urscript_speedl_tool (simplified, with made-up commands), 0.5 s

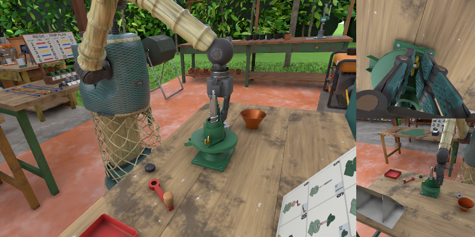R 131 319 691, 0 100 0, 88 0 -48, 14. Base. Camera 453, -3 41 91, 100 8 0

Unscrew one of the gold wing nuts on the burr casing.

speedl(in_tool([0.000, 0.000, 0.018, 0.00, 0.00, 0.00]), a=5)
rq_move(254)
set_base([0.000, 0.000, 0.000])
